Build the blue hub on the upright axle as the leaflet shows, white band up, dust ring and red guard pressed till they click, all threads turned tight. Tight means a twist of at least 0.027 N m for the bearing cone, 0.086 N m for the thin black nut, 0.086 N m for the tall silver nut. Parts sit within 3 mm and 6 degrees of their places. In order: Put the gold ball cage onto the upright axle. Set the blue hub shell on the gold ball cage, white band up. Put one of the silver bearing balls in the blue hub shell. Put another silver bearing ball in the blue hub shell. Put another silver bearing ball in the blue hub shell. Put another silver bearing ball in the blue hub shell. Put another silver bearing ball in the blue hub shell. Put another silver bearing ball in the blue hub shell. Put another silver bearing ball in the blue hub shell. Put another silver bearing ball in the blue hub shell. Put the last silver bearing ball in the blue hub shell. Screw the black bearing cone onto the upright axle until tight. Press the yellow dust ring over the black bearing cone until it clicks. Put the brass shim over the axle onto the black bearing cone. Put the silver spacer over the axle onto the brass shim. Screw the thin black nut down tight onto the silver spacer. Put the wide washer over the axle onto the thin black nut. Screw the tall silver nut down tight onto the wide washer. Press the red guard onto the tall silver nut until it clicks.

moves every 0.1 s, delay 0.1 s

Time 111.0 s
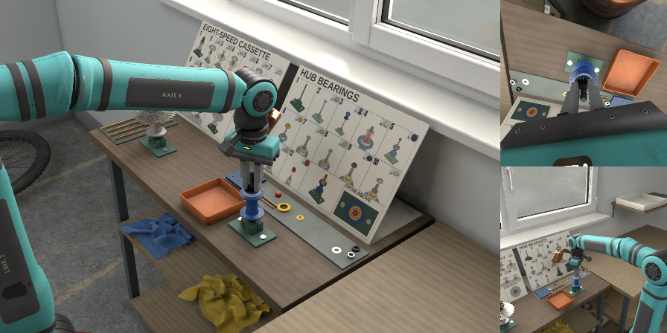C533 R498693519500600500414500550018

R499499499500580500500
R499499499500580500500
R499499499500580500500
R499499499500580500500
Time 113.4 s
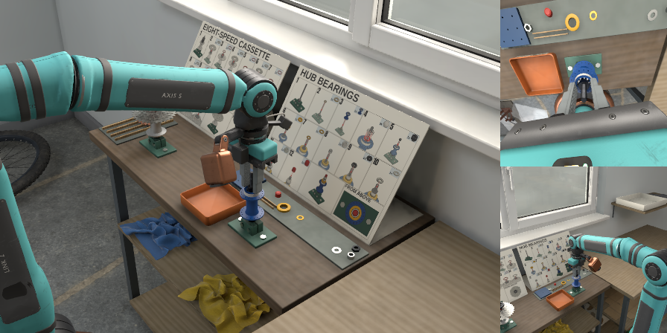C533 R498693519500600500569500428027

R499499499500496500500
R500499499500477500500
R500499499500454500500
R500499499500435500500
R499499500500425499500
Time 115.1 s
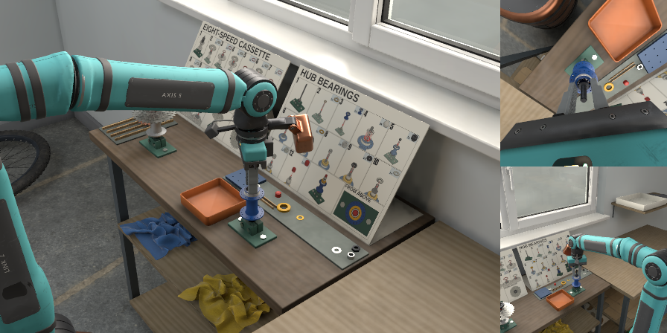C533 R498693519500600500476500597027

R499499500500420500500
R500499500500420500500
R500499499500420500500
R500499499500420500500
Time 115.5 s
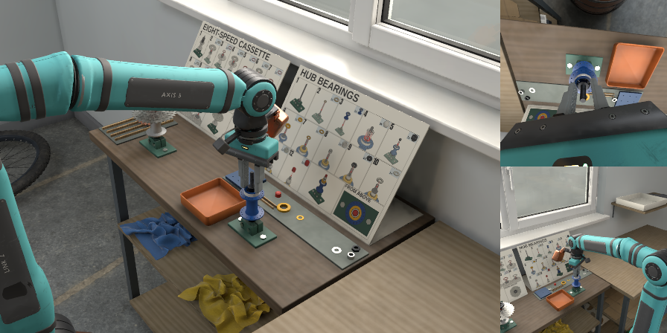C533 R498693519500600499412501547027

R499499499500420501500
R499499500500420501500
R499499500500420501500
R500499500500420500500
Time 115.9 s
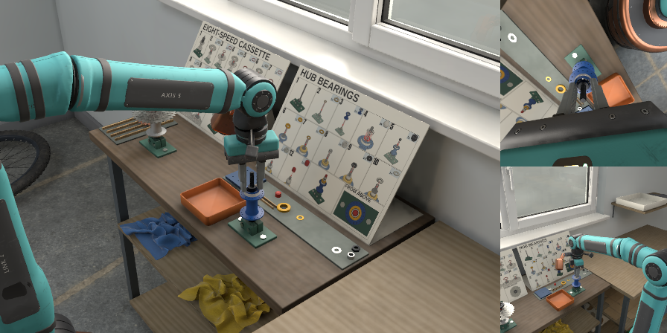C533 R498693519500600500406500467027

R499499499500420500500
R499499499500420500500
R499499499499420500500
R500499500499424500500
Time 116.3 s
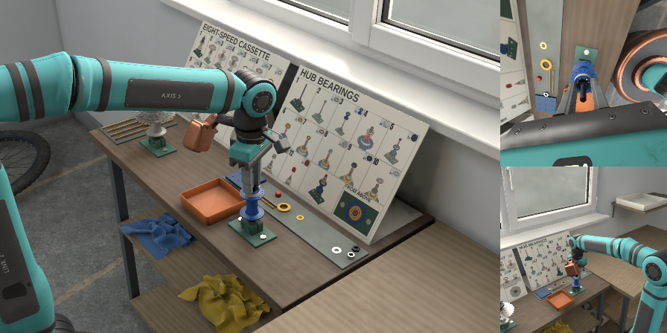C533 R498693519500600500461501408027

R500499500499443500500
hold
R499498500500485500500
hold
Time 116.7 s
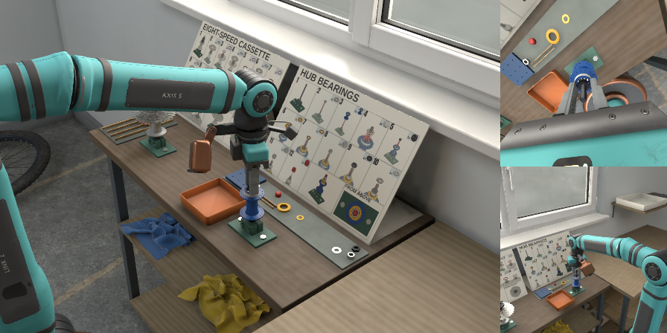C533 R498693519500600500527500404027

hold
R499499499
hold
R499499499500500500474
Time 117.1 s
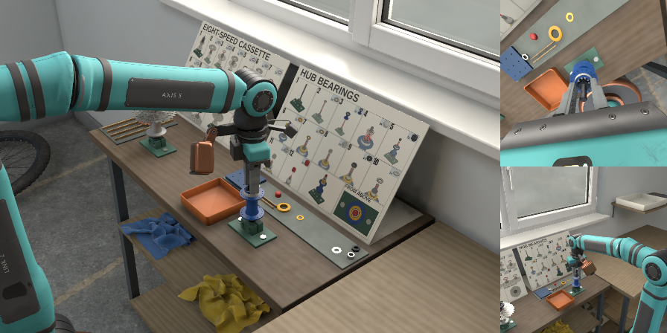C533 R498693519500600500531500405027

hold
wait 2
R499499500500504500500
R499499500500524500500
R499499500500546500500
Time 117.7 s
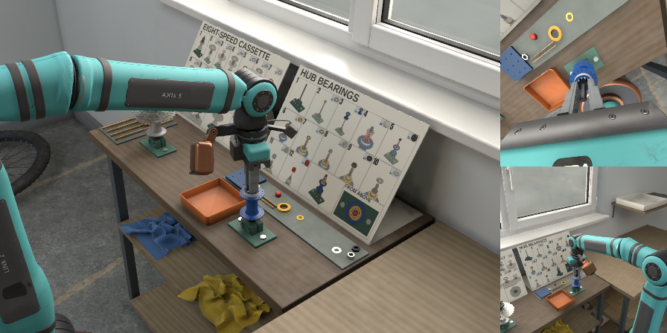C533 R498693519500600500531500405018

R499499500500565500500
R499499499501575500500
R499499499501578500500
R499499499501579500500
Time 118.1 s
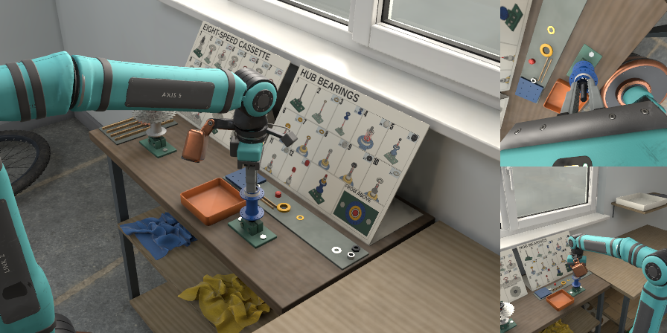C533 R498693519500600500477500403018

R499499499500580500500
R499499499500580500500
R499499499500580500500
R499499499500580500500
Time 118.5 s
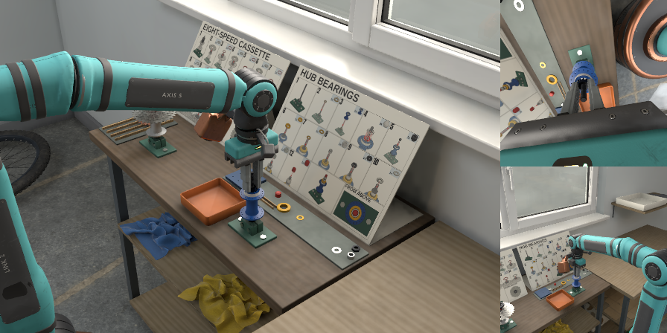C533 R498693519500600500413500451018

R499499499500580500500
R499499499500580500500
R499499499500580500500
R499499499500580500500
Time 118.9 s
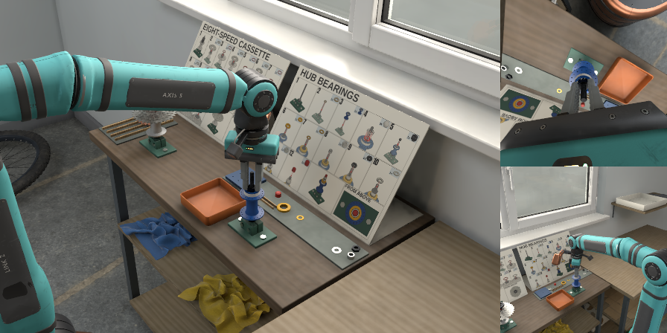C533 R498693519500600500405500532018

R499499499500580500500
R499499499500580500500
R499499499500580500500
R499499499500580500500
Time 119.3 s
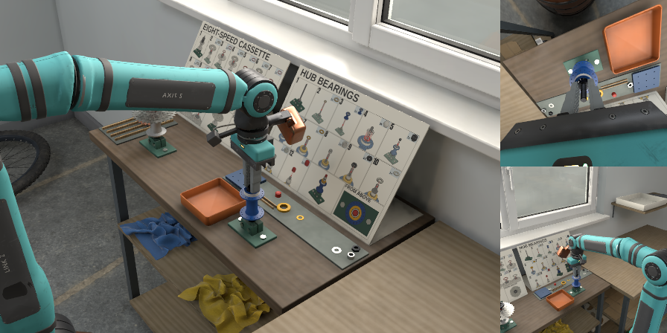C533 R498693519500600500459500591018

R499499499500580500500
R499499499500580500500
R499499499500580500500
R499499500500580500500
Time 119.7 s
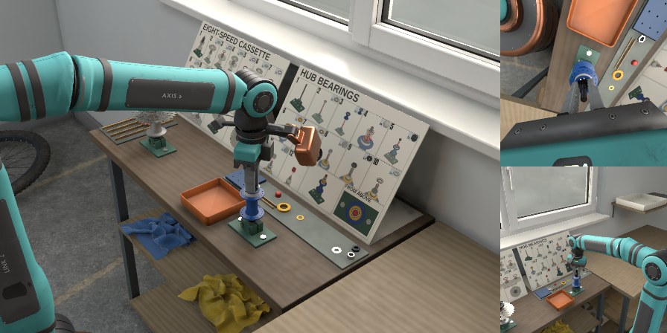C533 R498693519500600500540500592018

R499499500500580500500
R499499500500580500500
R499499500500580500500
R499499500500580500500
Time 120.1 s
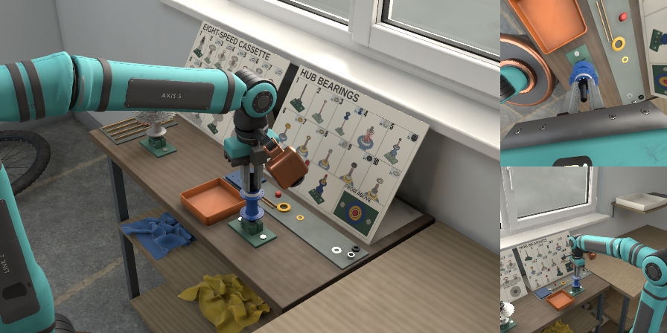C533 R498693519500600500595500532018

R499499500500580501500
R499499500500576501500
R499499500500557500500
R499499500500534500500
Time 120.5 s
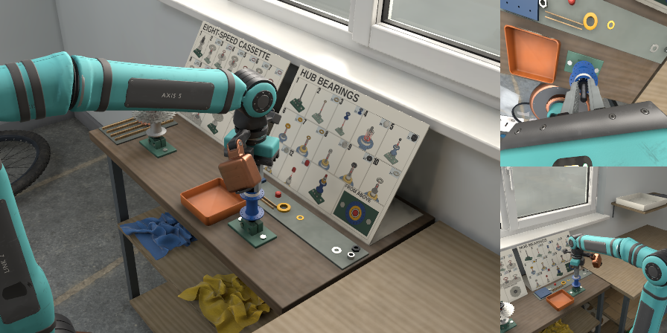C533 R498694519500600500587500452018

hold
hold
hold
hold
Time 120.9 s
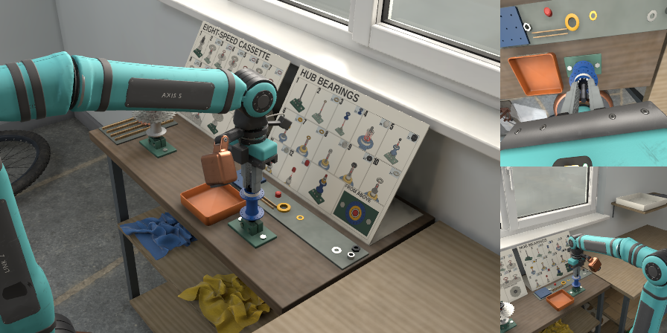C533 R498694519500600500570500428018

R499499500500500500510
R499499500500500500509
hold
hold
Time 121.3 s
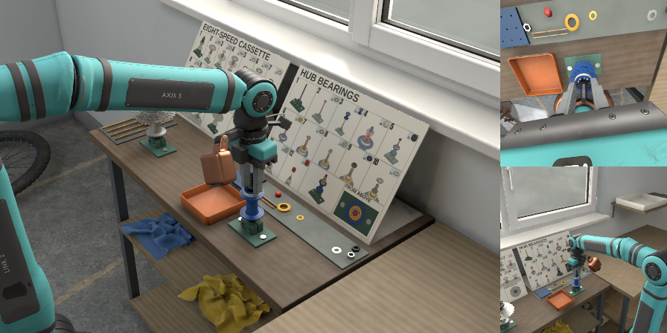C533 R498694519500600500569500428027

R499499499500497500500
R499499499500480500500
R499499499500461500500
R500499499500444500500
R500499500500436500500
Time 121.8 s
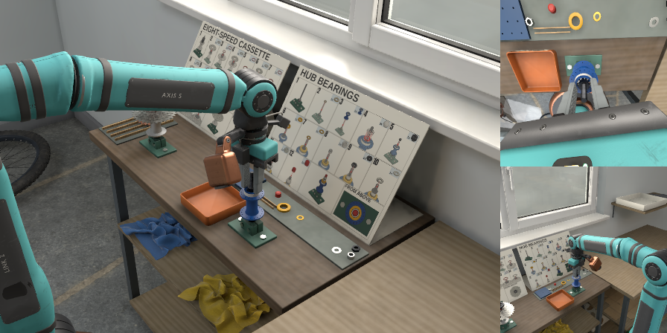C533 R498694519500600500579500439027

R500499500500432500500
R499499500500431500500
R499499499500431500500
R499499499500431500500
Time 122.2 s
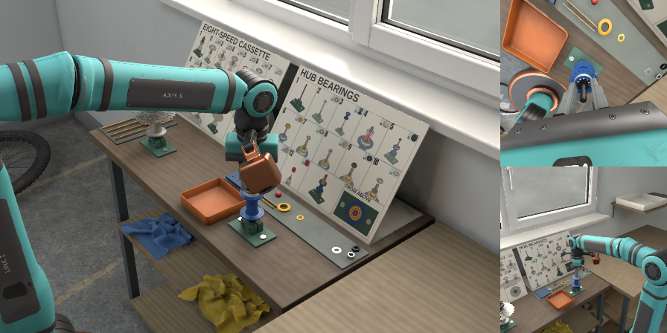C533 R498694519500600500600500502027

R499499499500431500500
R499499500501431500500
R499498500501431499500
R499498500501431499500
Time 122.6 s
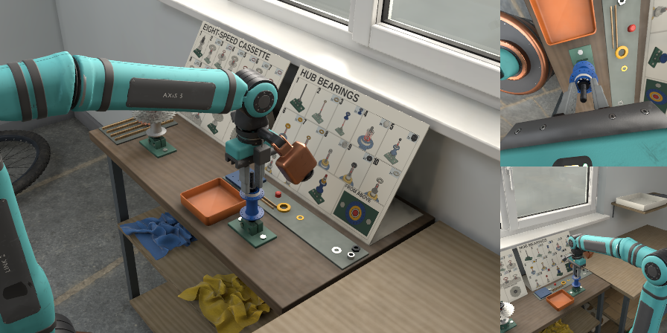C533 R498694519499600499574501567027

R499498499500431499500
R499499499500435500500
R499499499500451500500
hold
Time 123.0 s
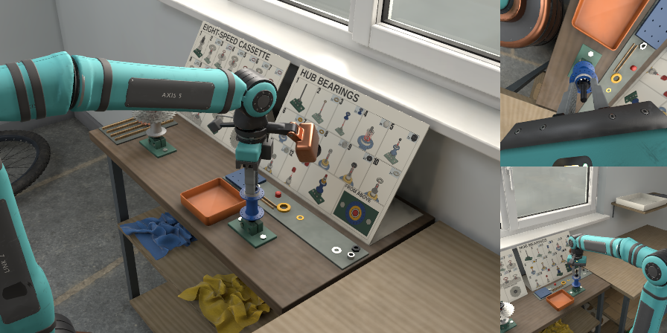C533 R498693519500600500512500599027

hold
hold
hold
hold
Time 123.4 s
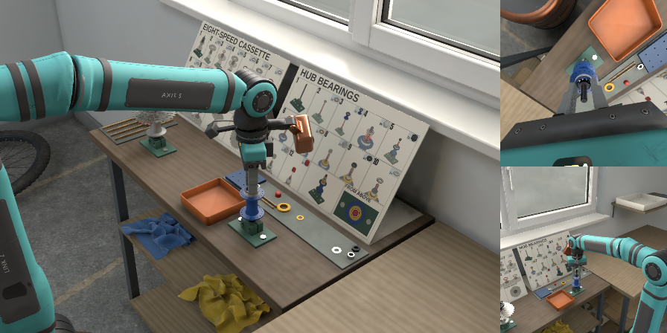C533 R498693519500600500487500599027

R499499500500500500474
hold
hold
hold
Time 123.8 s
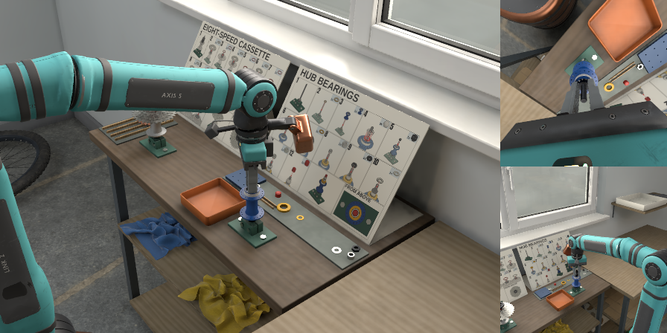C533 R498693519500600500486500599018

R500499500500503500500
R500499500500520500500
R500499500500539500500
R500499499500556500500
R500499499500565500500
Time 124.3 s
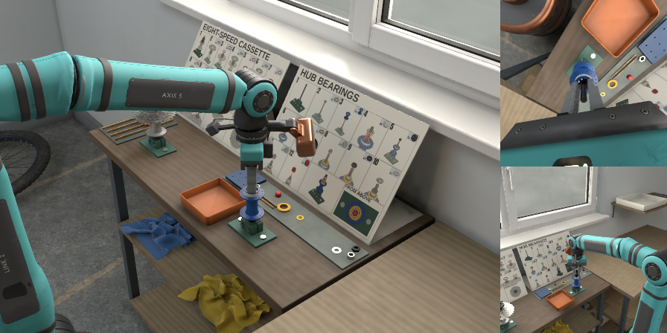C533 R498693519500600500508500600018

R500499499500568500500
R499499499500569499500
R499499499500569500500
R499499499500569500500
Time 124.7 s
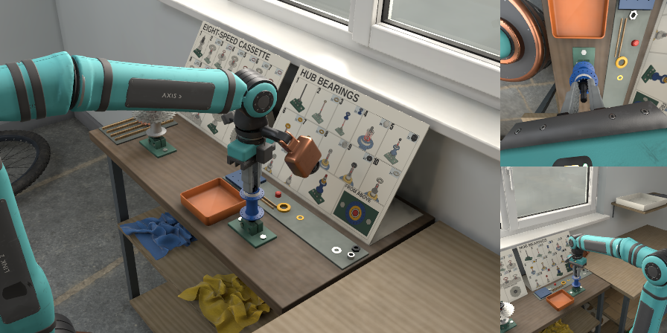C533 R498693519500600500570500572018

R499499499500569500500
R499499499499570500500
R499499499499570500500
R499499499500570500500
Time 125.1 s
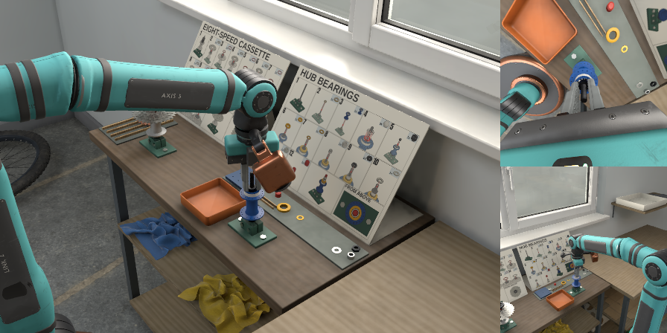C533 R498694519500600500600500508018

R499499499500569500500
R499499499500566501500
R499499500500549501500
R499499500500530501500
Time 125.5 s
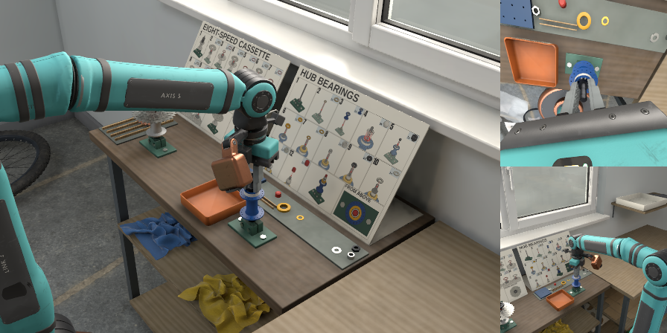C533 R498693519501600500581500442018

hold
hold
hold
hold
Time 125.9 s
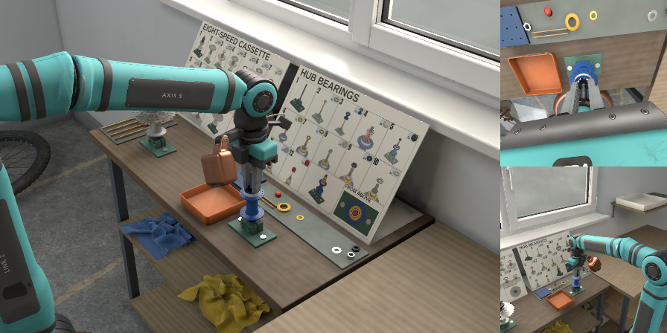C533 R498693519500600500570500429018

R499499500500501500512
hold
hold
hold
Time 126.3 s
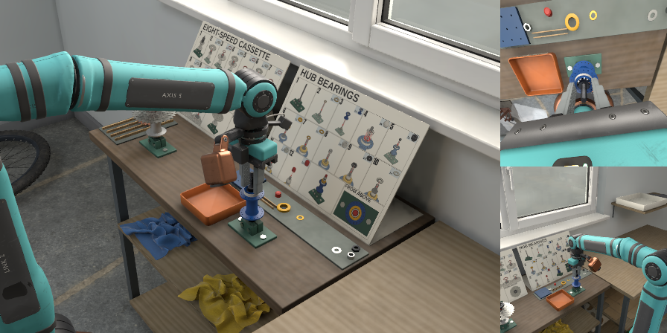C533 R498694519500600500569500428030

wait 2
R504493503500496500515
R509487509500491500500
R518489518500477500500
R524497526500463500500
R527507529500451500500
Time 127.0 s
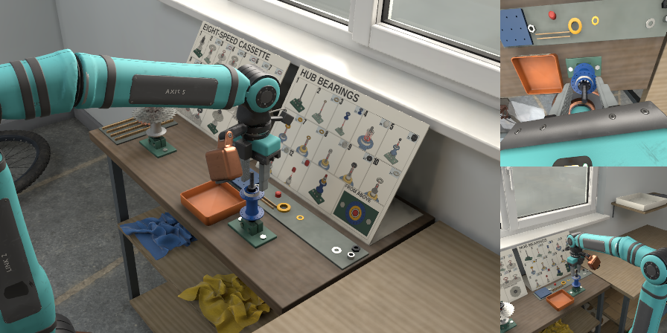C533 R500691521500600500575500433045

R527514528500445500500
R524517524501442500500
R521520521501441499500
R519523519501441499500
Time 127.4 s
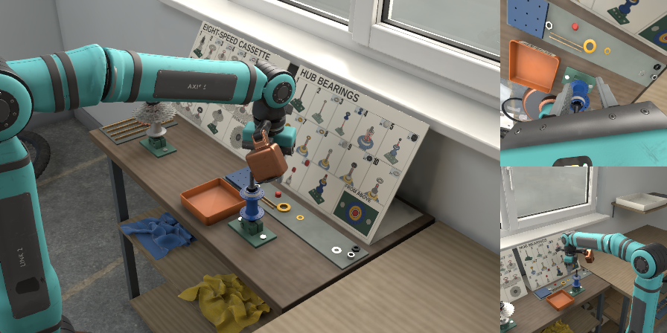C533 R508694529499600499598500480045

R518526519501441499500
R516533518500441499500
R515538516500443499500
R511541512500453500500
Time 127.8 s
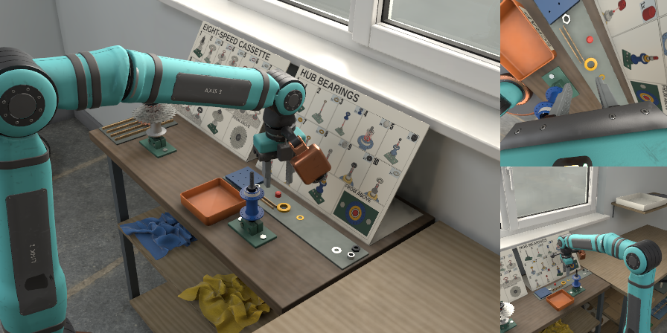C533 R514702535500600500591500540045

R508538508500467500500
R504527504501481500500
hold
R500506500
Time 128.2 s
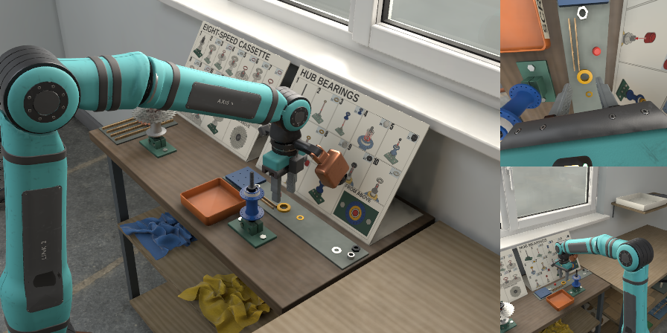C533 R518714539499600499567501575045

hold
hold
hold
R500507500
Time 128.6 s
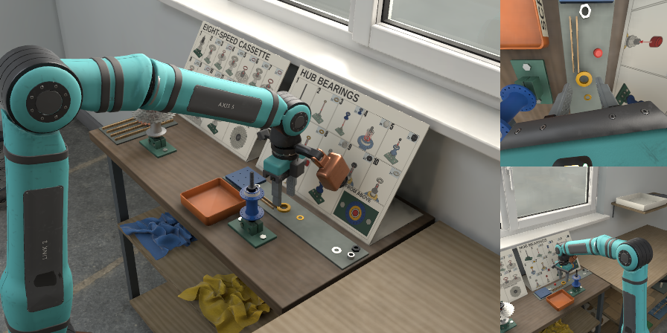C533 R518716539500600500564500576045

R500514500
R499519500
R499517500
R499511499
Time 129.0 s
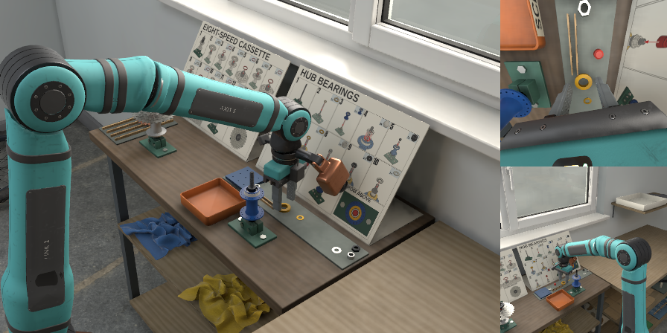C533 R518720539500600500565500576045

hold
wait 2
R499499500
hold
R499499500500500499460
